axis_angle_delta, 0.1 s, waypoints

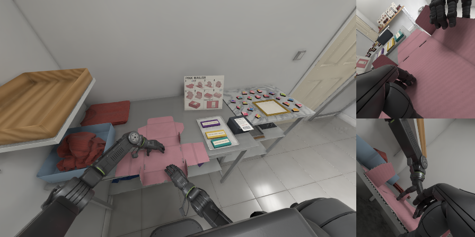R 365 -23 872, 62 34 -70, 59 39 71, 56, tips 15 3 104, 18 72 106, 3 72 105, -11 72 102, -24 74 92. L 517 42 853, 1 -2 -100, -4 100 -2, 80, tips 13 6 104, 18 -86 105, 3 -87 105, -11 -85 102, -23 -85 88. Base. Camera 127 -15 1521, 69 -15 -70, -21 -98 0

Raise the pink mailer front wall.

right position: 1.6 0.2 2.0; rotation: -0.38 0.75 0.54 14.1; gripper: 5.6; thumb: -0.3 0.1 0.0; index: 0.0 0.1 0.0; middle: 0.0 0.1 0.0; ring: 0.0 0.1 0.0; little: 0.0 0.2 -0.1
left position: -0.2 0.0 -1.0; rotation: 0.87 0.49 0.02 1.1; gripper: 7.8; thumb: -0.2 -0.4 0.0; index: 0.0 0.0 0.0; middle: 0.1 -0.4 0.1; ring: 0.0 0.0 0.0; little: 0.0 0.0 -0.1
base: 0.0 0.1 0.0
